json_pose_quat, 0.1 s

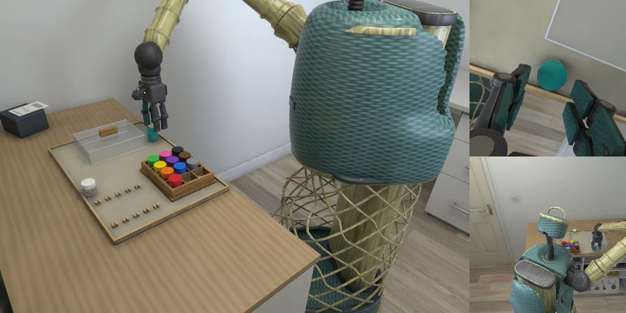R 645 -127 77, 1 0 -100, 61 -80 1, 51. Base. Camera 494 992 623, -10 -84 -53, -99 11 2
{"arm": {"position": [0.645, -0.127, 0.077], "rotation": [0.002, 0.948, 0.319, 0.005], "gripper": 0.051}, "base": [0.000, 0.000, 0.000]}

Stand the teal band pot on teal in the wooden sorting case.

{"arm": {"position": [0.645, -0.127, 0.070]}}
